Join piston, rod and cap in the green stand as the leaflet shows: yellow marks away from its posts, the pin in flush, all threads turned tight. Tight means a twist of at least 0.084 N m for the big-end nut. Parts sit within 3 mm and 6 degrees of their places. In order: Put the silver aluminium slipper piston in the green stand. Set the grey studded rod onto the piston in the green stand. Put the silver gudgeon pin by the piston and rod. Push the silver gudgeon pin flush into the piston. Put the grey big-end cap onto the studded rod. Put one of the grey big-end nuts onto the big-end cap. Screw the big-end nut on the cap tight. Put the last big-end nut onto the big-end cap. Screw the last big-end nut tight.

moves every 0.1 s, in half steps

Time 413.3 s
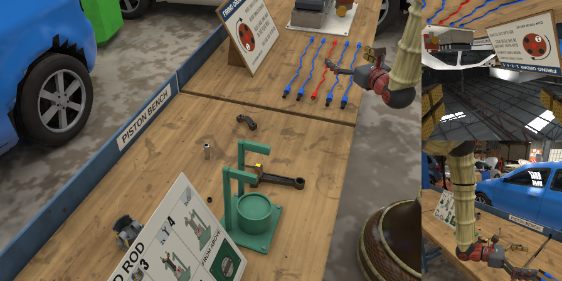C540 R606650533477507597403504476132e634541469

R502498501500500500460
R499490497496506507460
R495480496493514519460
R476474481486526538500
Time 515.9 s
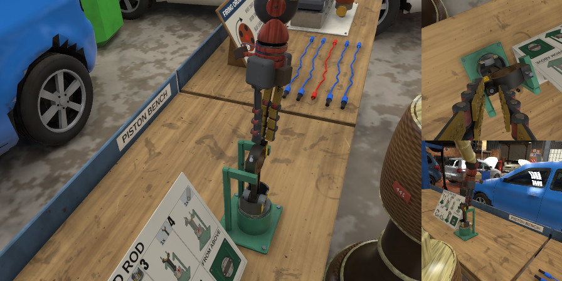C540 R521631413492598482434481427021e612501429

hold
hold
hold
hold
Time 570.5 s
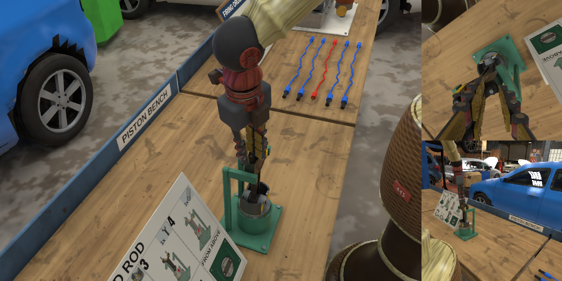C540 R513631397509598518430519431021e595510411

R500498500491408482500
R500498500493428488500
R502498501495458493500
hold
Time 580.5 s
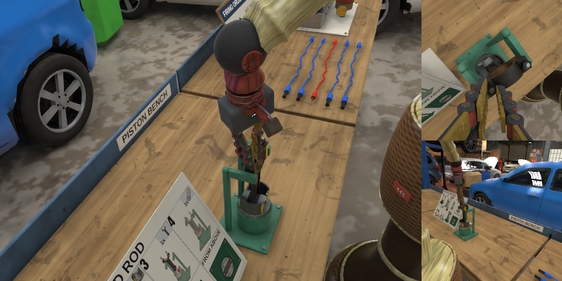C540 R514632396510598518588483545013e595511411

R502496501502522505500
hold
hold
R502496501501518503500
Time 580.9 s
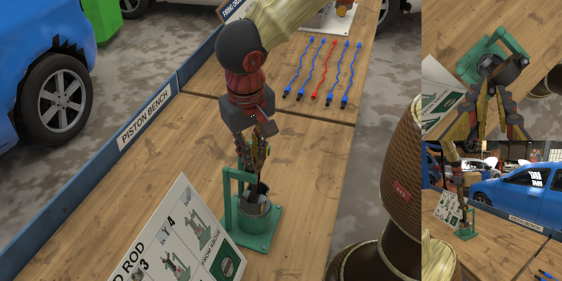C540 R514632396509598518590484541013e595511411

R502496501504540506500
R499496502505546509500
R499496502505544509500
R502496501503544508500
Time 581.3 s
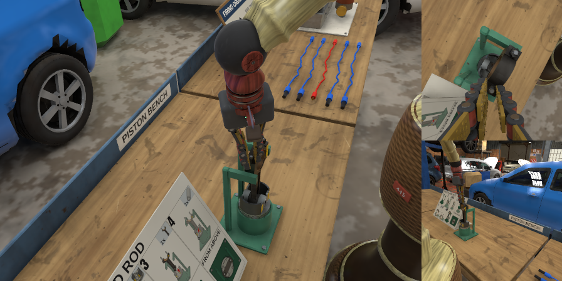C540 R513632396509598518599489511012e595511411

R502496501503544508500
R499496502505544509500
R499496502505544507500
R500496500502532505500
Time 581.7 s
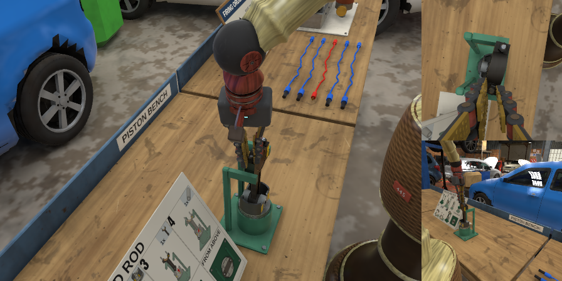C540 R513632396510598518597495475013e595511411

R502498501500500500500
hold
hold
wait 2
R503496504500500500511
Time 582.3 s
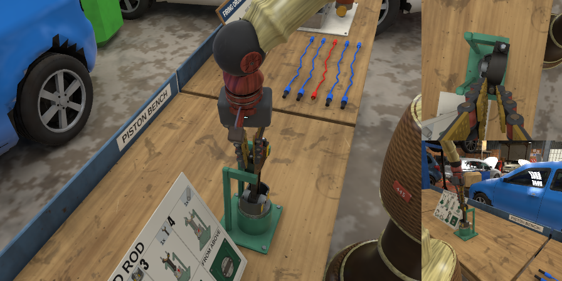C540 R513632396510598518597495478012e595511411

hold
hold
hold
hold
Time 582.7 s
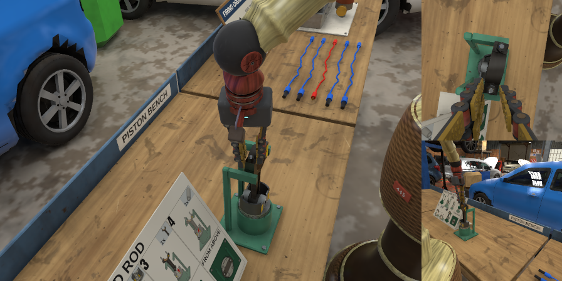C540 R513632396510598518597495478024e595511411

hold
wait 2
R502492501
R502484501500500500522
R500466500497502501500
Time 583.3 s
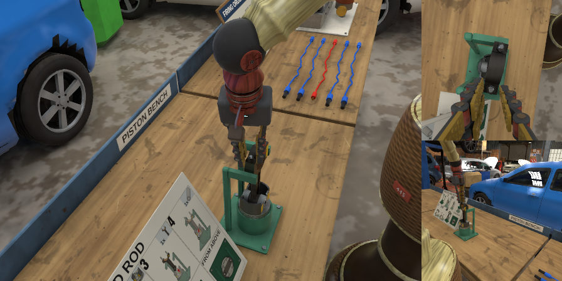C540 R513630396510598519597494478024e595511411

R501454503494506504500
R514462527486516511500
R527482553477526515500
R527498553477526515500
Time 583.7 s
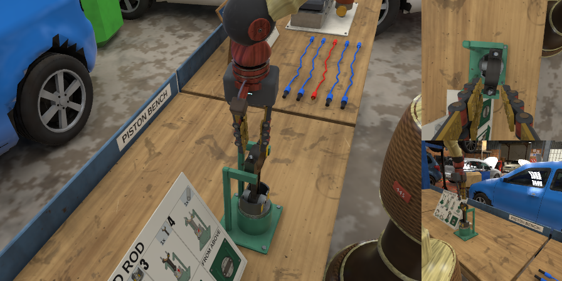C540 R515624400504600508595498468032e604504417

R516508535484518510500
R505510512492508503500
R499504502497502501500
hold
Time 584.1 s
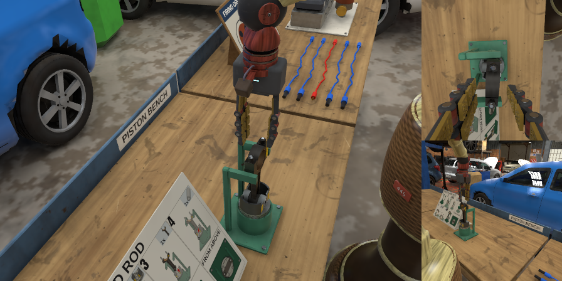C540 R517626405500600499592500460046e607503421

hold
hold
hold
hold
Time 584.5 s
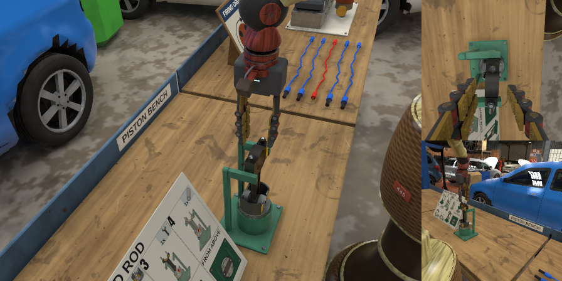C540 R517625405500600500592500460046e608502421

R502496501
R504496502
hold
hold
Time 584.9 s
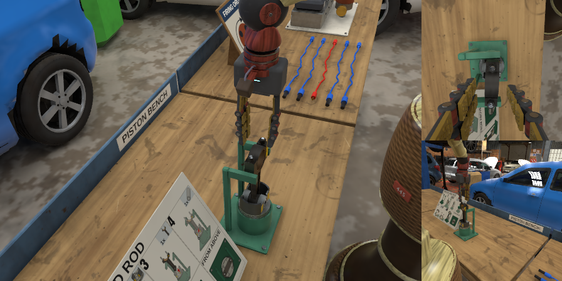C540 R518625405500600500592500460046e608502421

hold
R502514501
R500530500
R500532500501502498500
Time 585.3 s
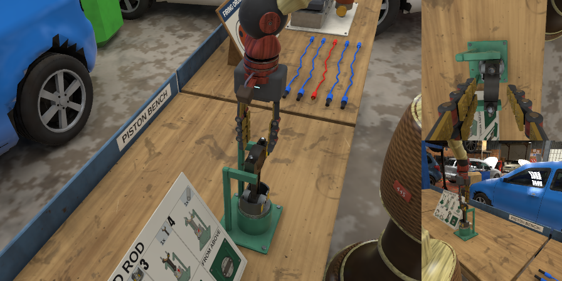C540 R517630405500600500592500460046e606504421

R502522501500502500473
R504516502500500500500
R504512502
R502506501
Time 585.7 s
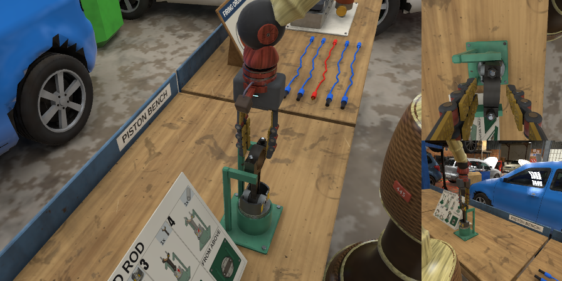C540 R517634405501600500591499460041e604505420

R502502501
hold
hold
hold
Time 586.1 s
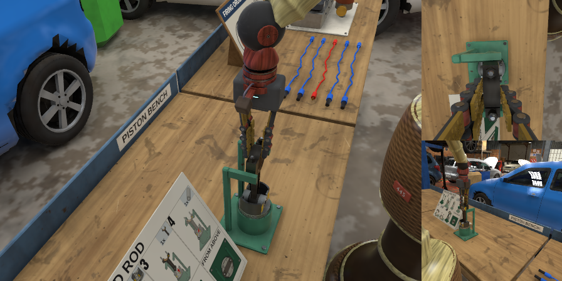C540 R517634405501600500591499459024e604505420

hold
R504496502500500500494
R504496502500500500520
hold
hold
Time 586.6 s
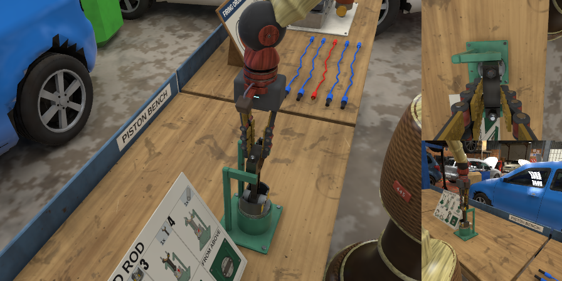C540 R518634405500600500591500459023e604505420

hold
hold
hold
R501496503
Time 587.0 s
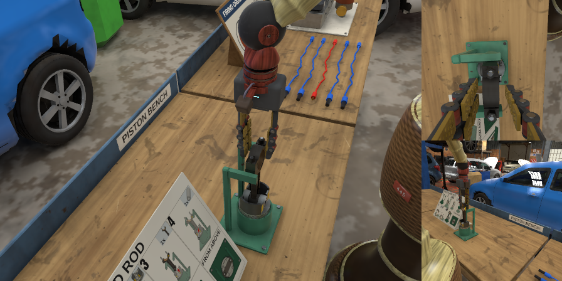C540 R518634405501600500591499459044e604505420

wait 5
R502498501
R500498500
hold
hold
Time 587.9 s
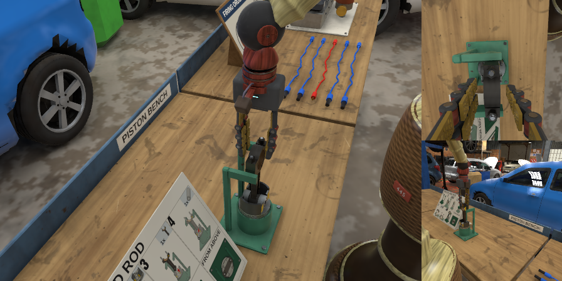C540 R517634405501600500591499459044e604506420

hold
R504484502
R505468503
R513446504
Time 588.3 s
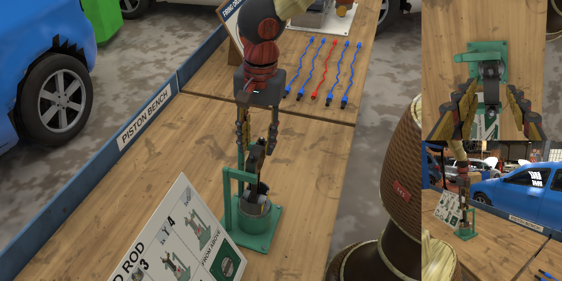C540 R518631405501600500591499459044e605504421

R524434505
R533428505
R537432507
R530448506
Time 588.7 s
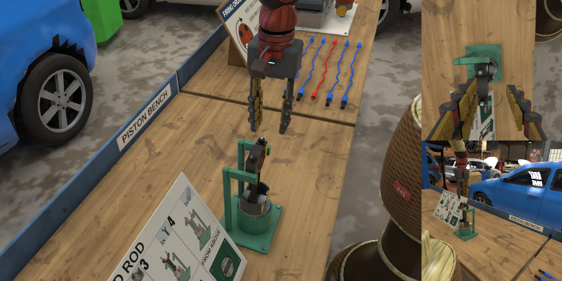C540 R524617406500600500591500459044e616498422

R520466505
R510484503
hold
hold
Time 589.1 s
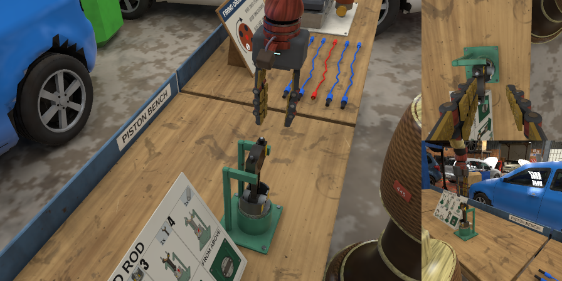C540 R526613406501600500591500459044e619496423

hold
hold
hold
hold
R501496503
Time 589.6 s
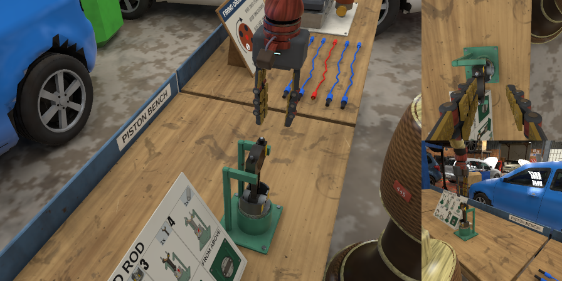C540 R526613406501600500591499459044e619496423

hold
hold
hold
hold
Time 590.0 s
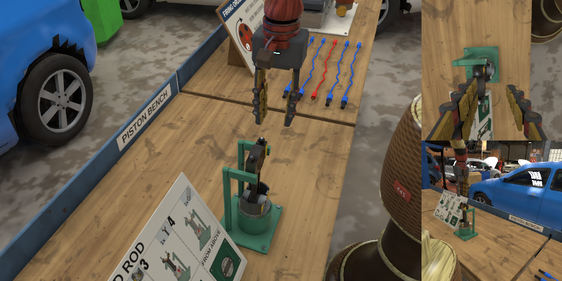C540 R526613406501600500591499459044e619496423

hold
hold
hold
hold
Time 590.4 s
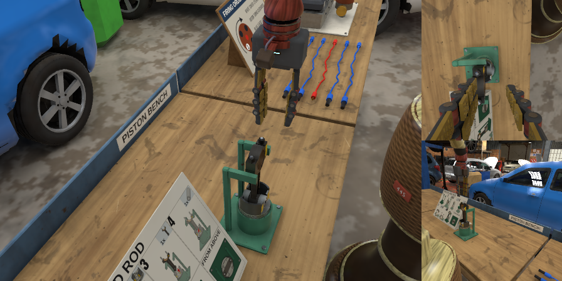C540 R526613406501600500591499459044e619496423

done
